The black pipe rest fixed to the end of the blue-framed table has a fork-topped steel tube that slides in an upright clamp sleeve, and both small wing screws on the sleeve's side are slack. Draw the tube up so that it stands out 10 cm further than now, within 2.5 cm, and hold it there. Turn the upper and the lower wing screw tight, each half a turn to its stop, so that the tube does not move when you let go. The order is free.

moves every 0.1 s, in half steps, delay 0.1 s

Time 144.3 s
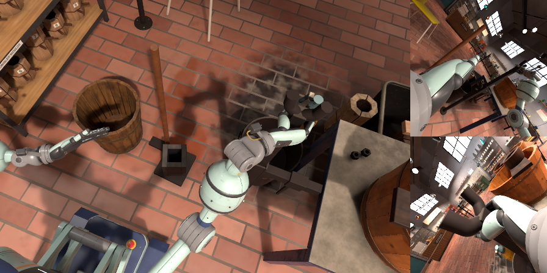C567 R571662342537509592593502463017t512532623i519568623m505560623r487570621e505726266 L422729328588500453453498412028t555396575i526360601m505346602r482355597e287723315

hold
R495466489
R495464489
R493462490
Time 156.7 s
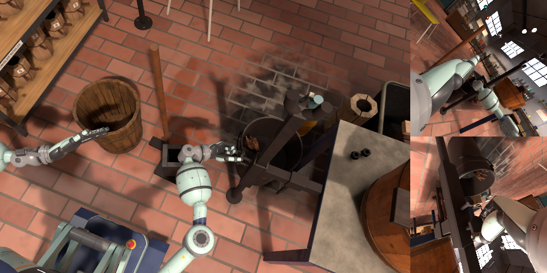C567 R551768345596484478527570566023t514522624i514576625m506545563r490543556e508745260 L421729328588500453453498412028t555396575i526360601m505346602r482355597e287723315

R495498493467492510500
R493498494477496508500
hold
hold
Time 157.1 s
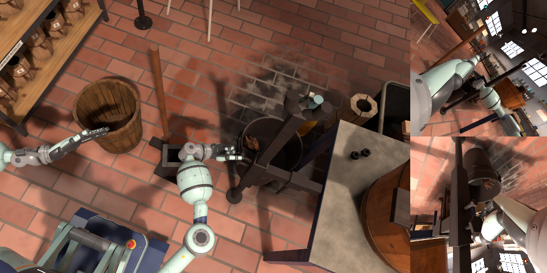C567 R551768345598484485521583552023t514522624i514576625m506545563r490543555e508742261 L421729328588500453453498412028t555396575i526360601m505346602r482355597e287723315

hold
Rt501515497i502483497
Rt500499500i500499500
Ri500501500
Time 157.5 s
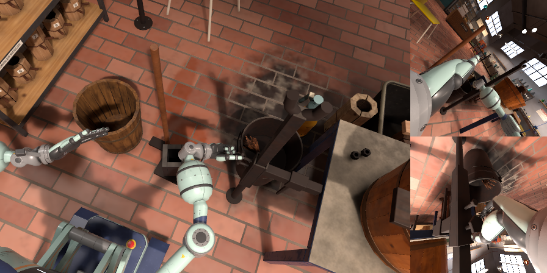C567 R551768345598485485521583552024t514522624i514577625m506545563r490543555e508742261 L421729328588500453453498412028t555396575i526360601m505346602r482355597e287723315

hold
Rt500499500i501500500
hold
Rt500495500i500503500m500500501
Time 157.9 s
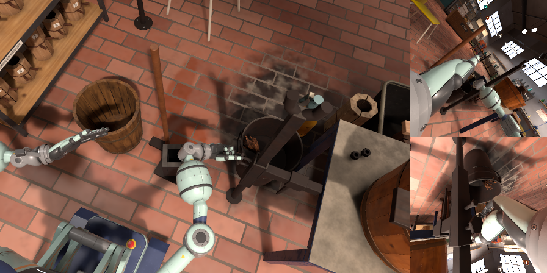C567 R550768345598485485521583552027t514520624i514579625m506545563r490543555e508742261 L421729328588500453453498412028t555396575i526360601m505346602r482355597e287723315

Rt501490500i501507500m500499505r500498505
Rt501488500i501512499m500500506r500499505
Rt501488500i501511500m500500506r500499505
Rt500488500i500510500m500500506r500499505
